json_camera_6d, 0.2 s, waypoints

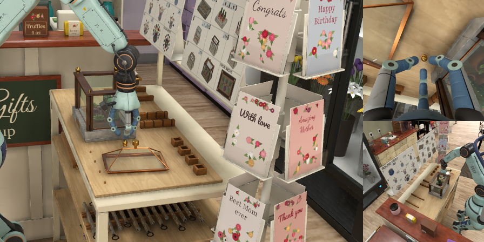R -186 38 1734, -7 92 38, -28 -39 88, 25, tips 0 -20 146, 18 10 146, -18 10 146. Base. Camera 1617, 7 -92 -38
{"arm": {"position": [-0.186, 0.038, 1.734], "rotation": [-0.958, 0.046, -0.283, -0.278, -0.385, 0.880], "gripper": 0.025, "thumb": [0.000, -0.020, 0.146], "index": [0.018, 0.010, 0.146], "middle": [-0.018, 0.010, 0.146]}, "base": [0.000, 0.000, 0.000]}

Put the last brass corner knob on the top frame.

{"arm": {"position": [-0.185, 0.043, 1.737], "rotation": [-0.958, 0.046, -0.282, -0.278, -0.385, 0.880], "gripper": 0.025, "thumb": [0.000, -0.020, 0.146], "index": [0.018, 0.010, 0.146], "middle": [-0.018, 0.010, 0.146]}, "base": [0.000, 0.000, 0.000]}
